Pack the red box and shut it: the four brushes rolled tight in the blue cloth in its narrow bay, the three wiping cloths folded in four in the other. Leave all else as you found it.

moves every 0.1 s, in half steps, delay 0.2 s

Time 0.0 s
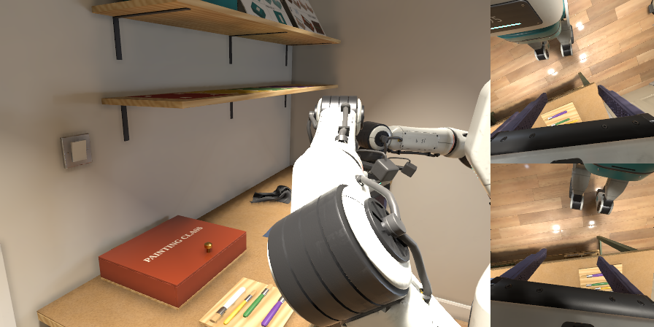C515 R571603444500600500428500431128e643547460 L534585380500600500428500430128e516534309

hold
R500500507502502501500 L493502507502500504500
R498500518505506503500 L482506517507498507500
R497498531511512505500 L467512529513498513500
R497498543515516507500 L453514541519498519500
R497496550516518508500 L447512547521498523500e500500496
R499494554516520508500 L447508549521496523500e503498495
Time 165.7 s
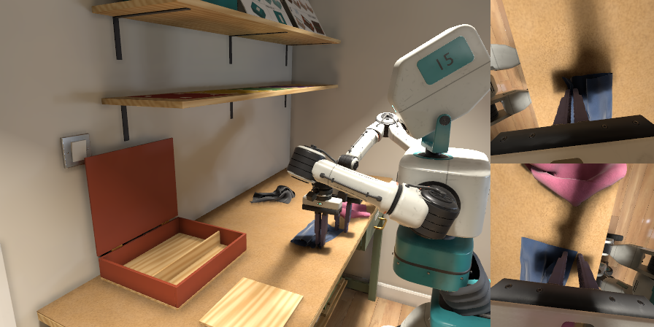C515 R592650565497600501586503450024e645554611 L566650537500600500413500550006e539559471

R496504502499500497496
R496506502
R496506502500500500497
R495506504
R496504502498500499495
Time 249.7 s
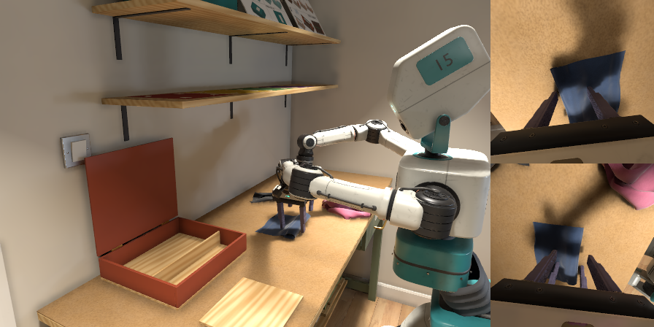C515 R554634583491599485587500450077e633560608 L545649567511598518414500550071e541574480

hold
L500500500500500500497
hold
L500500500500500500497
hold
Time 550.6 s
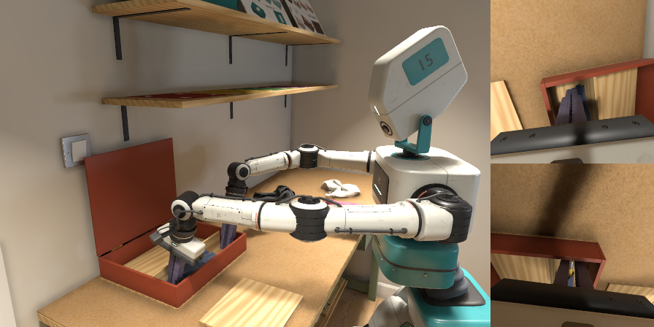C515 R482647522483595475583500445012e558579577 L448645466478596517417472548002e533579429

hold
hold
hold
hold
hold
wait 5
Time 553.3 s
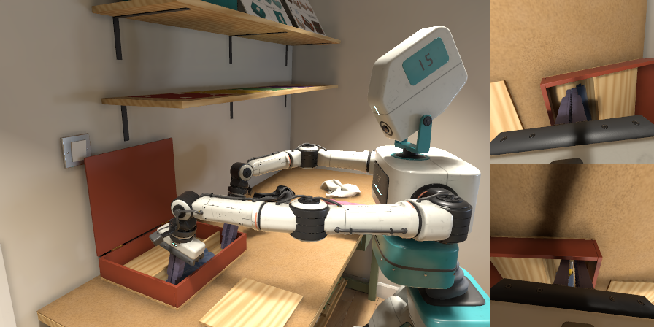C515 R483646521480595474579500439012e559579579 L448645466478596517417472548002e533579429

R499500497
R496500495
R495500492
R495500492
R495500492
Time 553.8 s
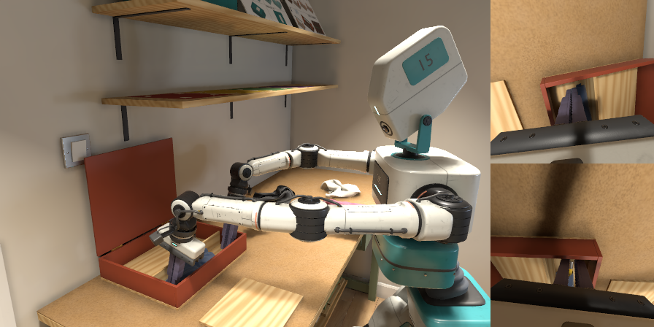C515 R482646521480595474579500439012e559579579 L448645466478596517417472548002e533579429

R494500491
R494500491
R494500491
R494500491
R494500491
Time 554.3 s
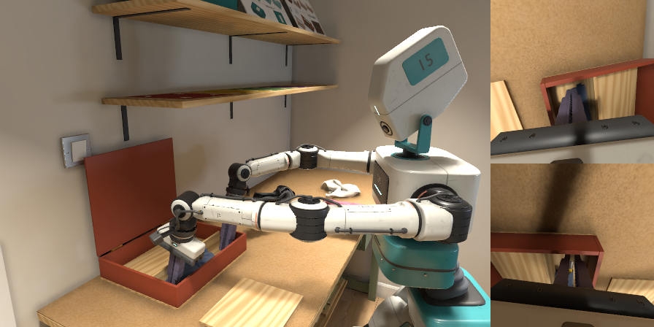C515 R481646519480595474579500439012e558579576 L448645466478596517417472548002e533579429

R494500494
R495500492
R494500491
R494500491
R494500494
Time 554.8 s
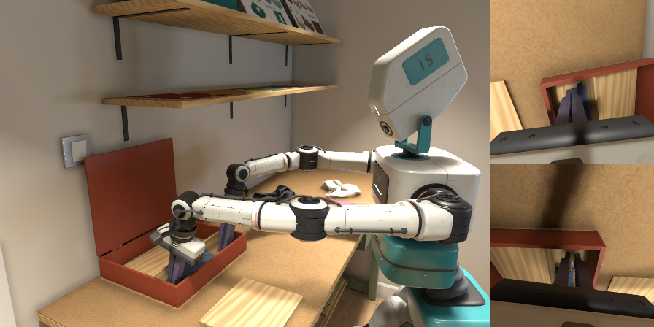C515 R480646517480595474579500439012e557579573 L448645466478596517417472548002e533579429

R496500495
hold
hold
hold
R498500499
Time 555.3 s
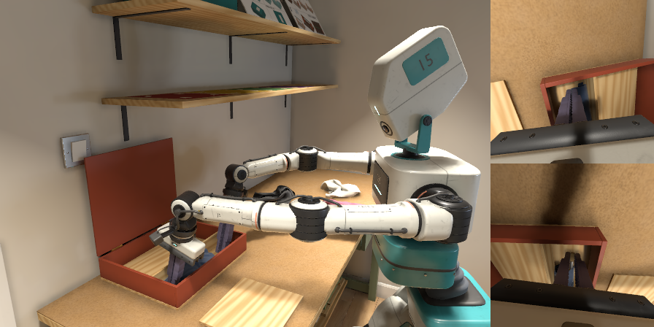C515 R479646515480595474579500439012e556580571 L448645466478596517417472548002e533579429

R497500498
R494500494
R494502494
R494502494
R493500493
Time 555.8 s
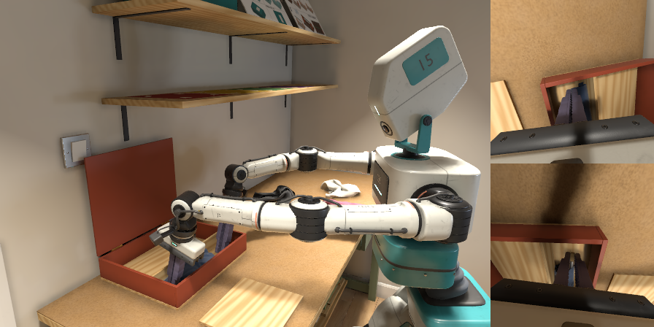C515 R478646514480595474579500439012e556580570 L448645466478596517417472548002e533579429

R494500491
R494500491501502503500
R493500493
R494500491
R495500492
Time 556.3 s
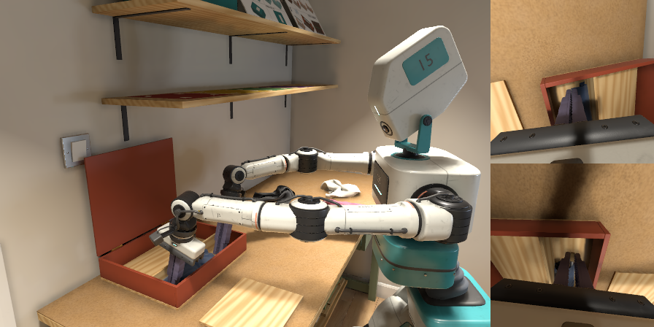C515 R477646512480595474579500439012e555580567 L448645466478596517417472548002e533579429

R495500492
R493500496
R495502497
hold
hold
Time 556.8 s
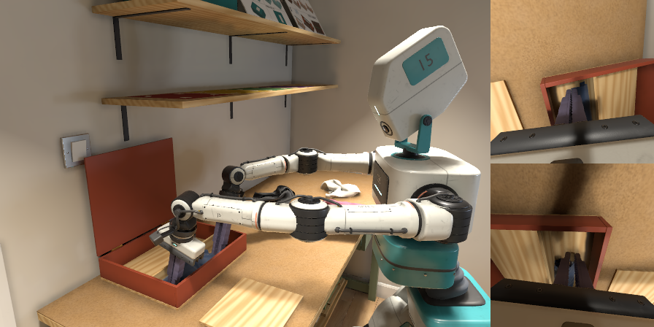C515 R475646510479594474579501439012e555580564 L448645466478596517417472548002e533579429

hold
hold
hold
hold
hold
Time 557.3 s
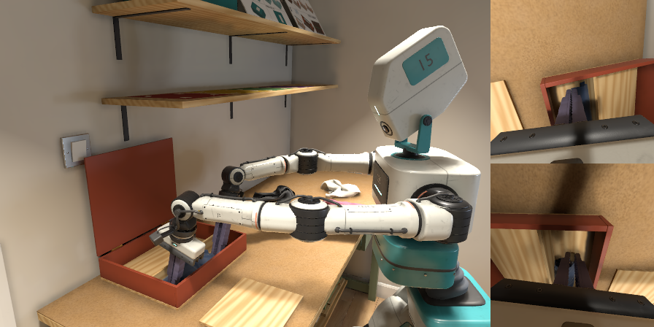C515 R475646510479594474579501439012e555580564 L448645466478596517417472548002e533579429

hold
hold
hold
hold
hold
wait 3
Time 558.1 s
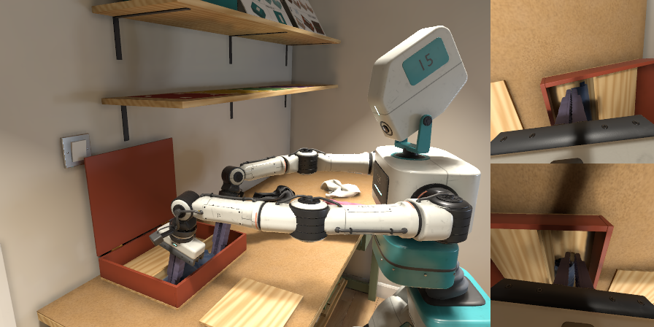C515 R475646510479594474579501439012e555580564 L448645466478596517417472548002e533579429

hold
hold
hold
hold
hold
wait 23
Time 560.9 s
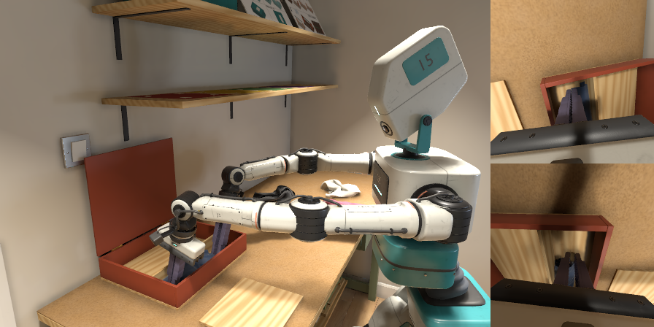C515 R475646510479594474579501439012e555580564 L448645466478596517417472548002e533579429

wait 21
R500500500500500500510
R500500500500500500509
R498500499500502500500
hold
hold
hold
hold
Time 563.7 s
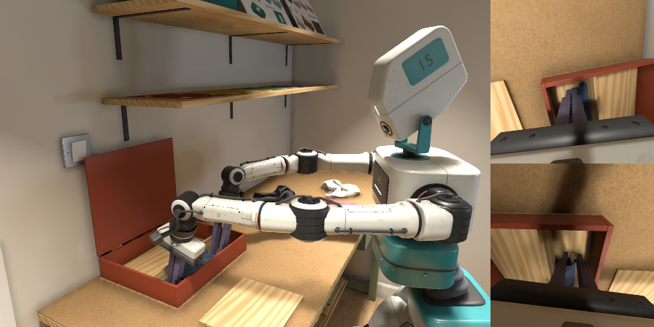C515 R475646510479594474579501439021e555580564 L448645466478596517417472548002e533579429

hold
hold
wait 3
R504500505501500498500
R507500511504498498500
R509500515506498494500
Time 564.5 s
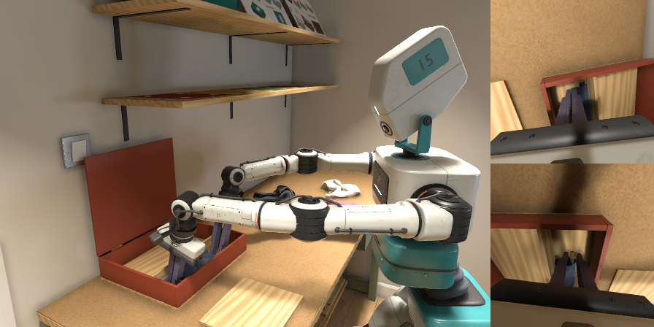C515 R475646510479594475579501439021e555580564 L448645466478596517417472548002e533579429

R512502519507498493500
R515502521509498494500
R515500521509498494500
R511500516506498494500
R509502513505498496500
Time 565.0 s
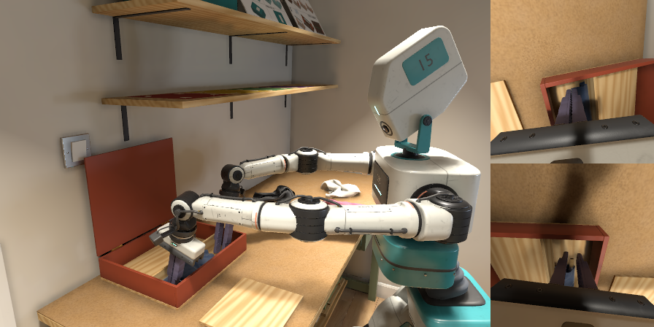C515 R478647515485597480580500440021e555580564 L448645466478596517417472548002e533579429

hold
hold
hold
R500500500501500498497
R500500500502498497500
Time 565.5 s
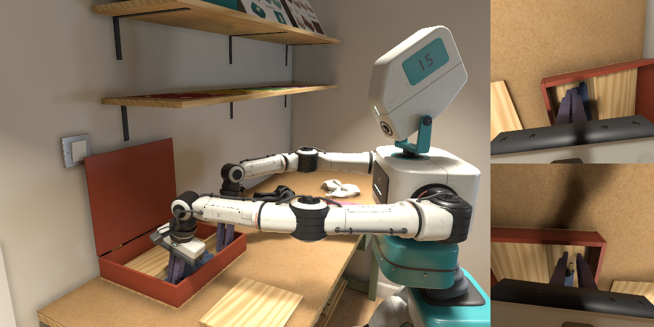C515 R480647517487598483581500441021e555579564 L448645466478596517417472548002e533579429

R500500500504498498500
R500502500504498498500
R500502500505498496496
R500504500505498496500
R500502500507498497496
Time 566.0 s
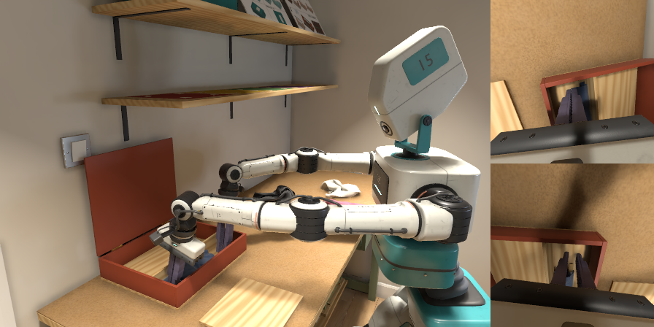C515 R480647517490598485582500442014e554579561 L448645466478596517417472548002e533579429

R500502500507498497500
R498502499504498498497
R499502502504498498500
R500502500504500498497
R500500500504500498500
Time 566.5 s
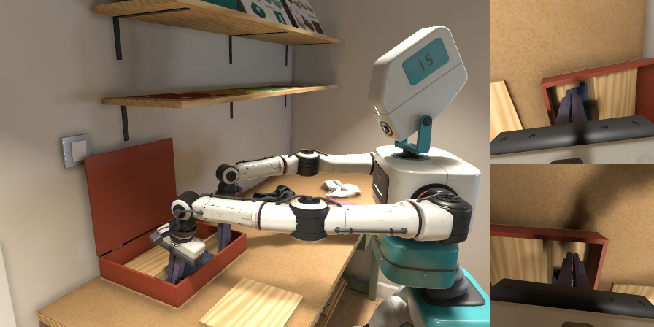C515 R480648517493599489583500444005e554579553 L448645466478596517417472548002e533579429

hold
R500500500
hold
hold
R498500499502500501500
R497500498502500504500
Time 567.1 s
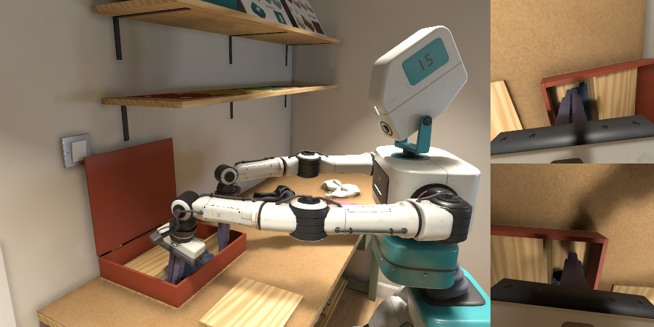C515 R480648517495599491583500444000e554579549 L448645466478596517417472548002e533579429

R495500497503500507500
R493500496505500510500
R494500494504500512500e501488529
R494500494504500512500e501486524
R494500494504500509500
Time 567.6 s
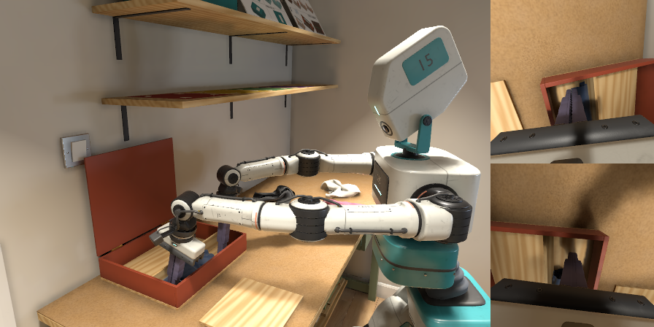C515 R479648516489599495583507444000e554579552 L448645466478596517417472548002e533579429

R494500491503500507500
R494498491
R495500490501498503500
R495500490
R494500491501500503500
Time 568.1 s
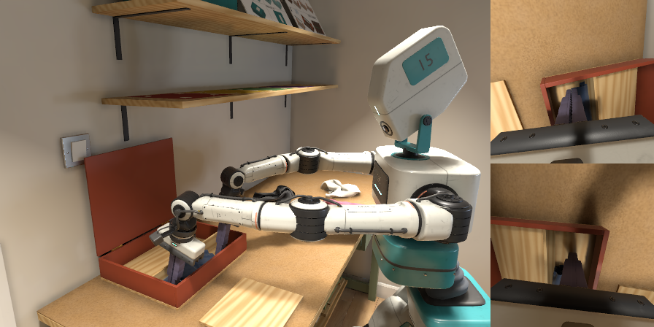C515 R477647514482598497582514444000e554577554 L448645466478596517417472548002e533579429

R494500491
R494500491501500503500
R494500491
R494500491501500503500
R495500492501500503500
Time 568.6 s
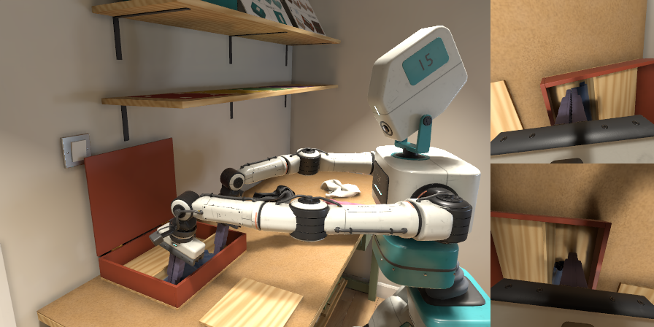C515 R475648512480598498582516445000e554577551 L448645466478596517417472548002e533579429

R495500492501500503500
R494500491501500503500
R494500491
R495500492502500501500
R496500495
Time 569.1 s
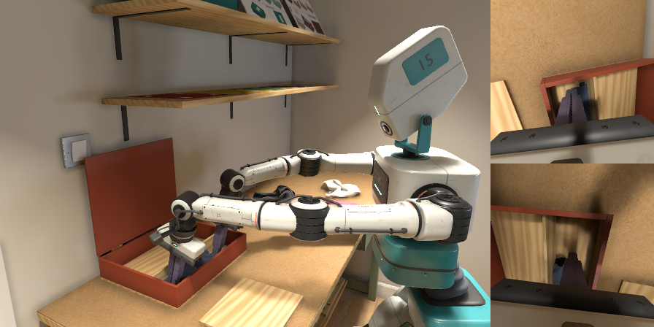C515 R474648510478597499582518445000e554578549 L448645466478596517417472548002e533579429

R498500496501500503500
hold
hold
hold
R499500502
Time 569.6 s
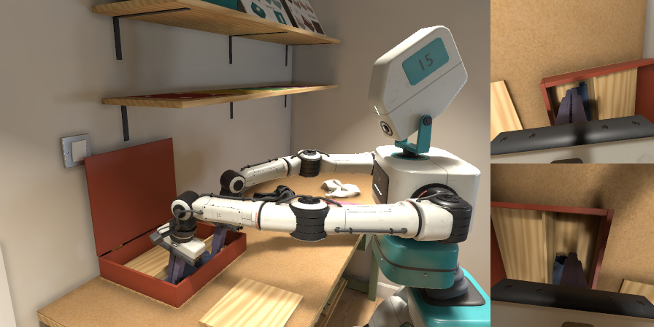C515 R473648509476597499581519445000e554578547 L448645466478596517417472549002e533579429

R502498504498500499500
R505498508 L497502501
R506498509498500499500
R505498510497500498500 L498502503
R506498509 L498502503500498500500
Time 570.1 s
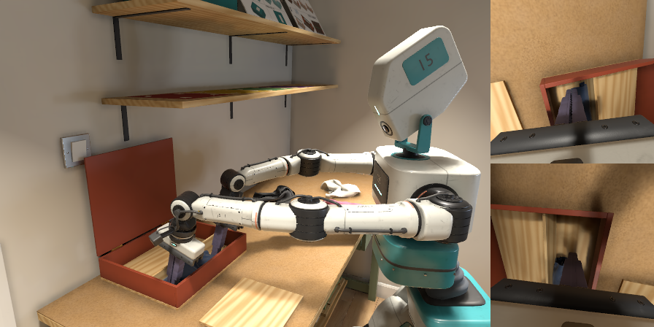C515 R474647510477597498581519445000e554577549 L447645466478596517417472548002e533579430

R507498511496500500500
R506498509 L497502501
R505498508498498499500
R504500505498498499500 L499500502
R502500504498500499500
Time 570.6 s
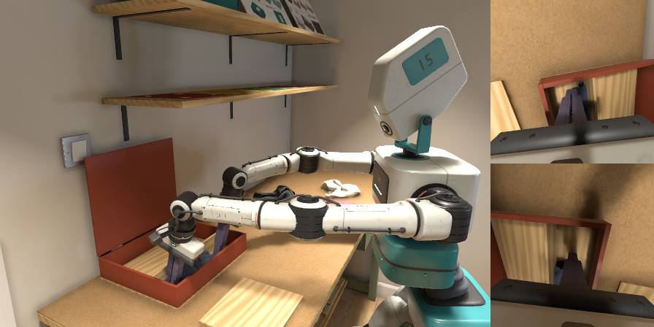C515 R475647512477597495582517445000e554577555 L447646466478596517417472548002e533580432

hold
hold
hold
hold
hold
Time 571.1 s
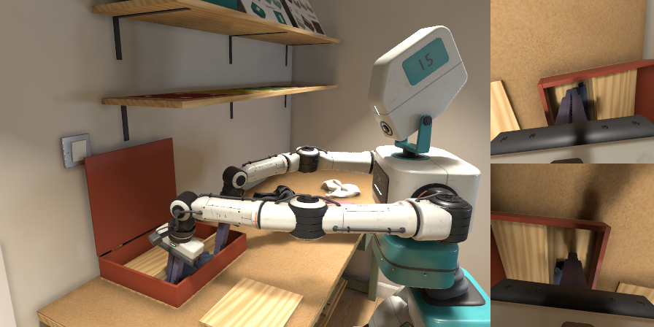C515 R476646513478597495582516445000e554577557 L447646466478596517417472548002e533580433

hold
hold
L500500500500500500510
L500500500500500500507
hold
hold
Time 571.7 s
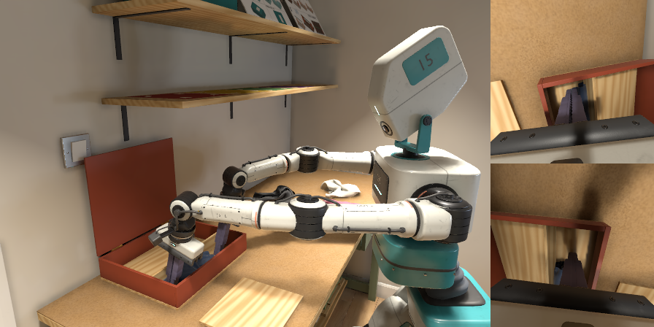C515 R476647513478597495582516445000e554577557 L447646466478596517417472548002e533580433

hold
hold
hold
hold
hold
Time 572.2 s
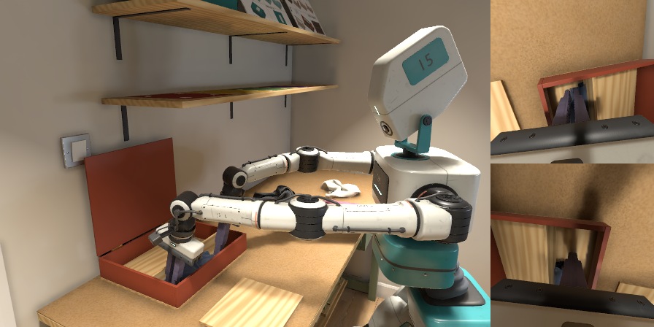C515 R476647513478597495582516445000e554577557 L447646466478596517417472548009e533580433

hold
hold
hold
hold
hold
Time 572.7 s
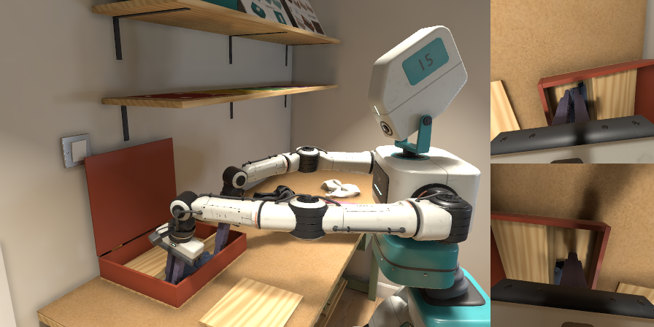C515 R476647513478597495582516445000e554577557 L447646466478596517417472548009e533580433

hold
hold
hold
hold
hold
hold
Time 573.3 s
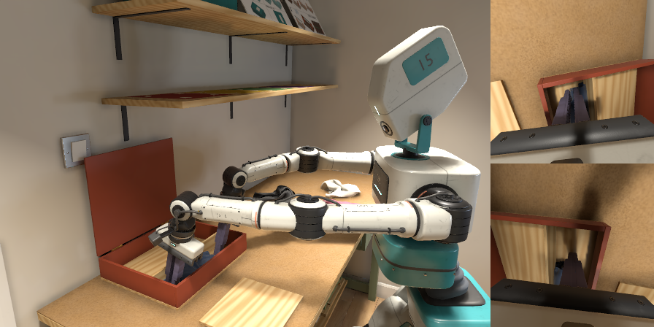C515 R476647513478597495582516445000e554577557 L447646466478596517417472548009e533580433

hold
hold
hold
hold
hold
hold
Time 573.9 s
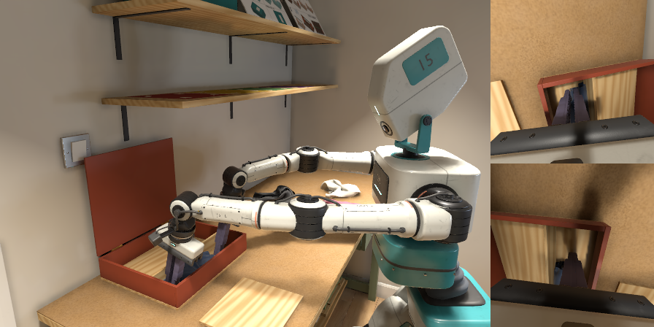C515 R476647513478597495582516445000e554577557 L447646466478596517417472548009e533580433

hold
hold
hold
hold
hold
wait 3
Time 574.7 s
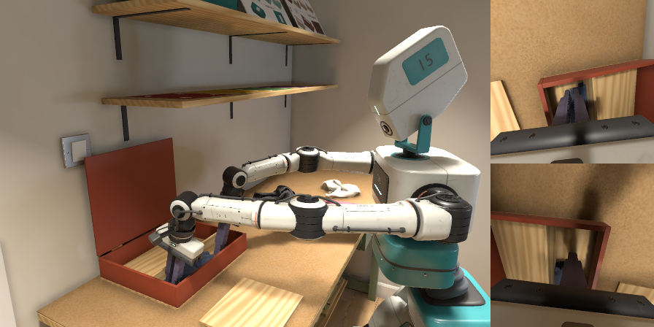C515 R476647513478597495582516445000e554577557 L447646466478596517417472548009e533580433

hold
hold
hold
hold
hold
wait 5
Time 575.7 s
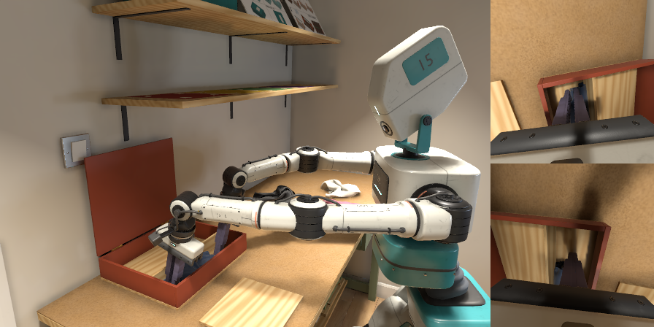C515 R476647513478597495582516445000e554577557 L447646466478596517417472548009e533580433

hold
hold
hold
hold
hold
hold
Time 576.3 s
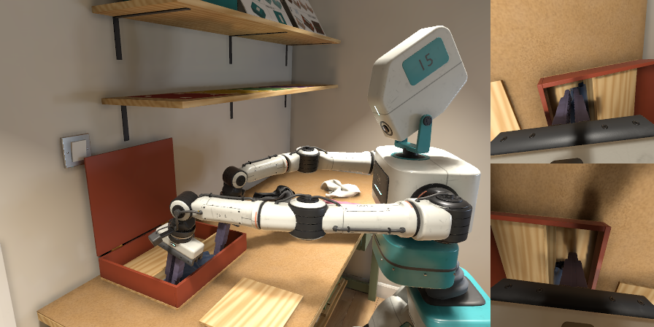C515 R476647513478597495582516445000e554577557 L447646466478596517417472548009e533580433

L500500500500500500508
hold
hold
hold
hold
hold
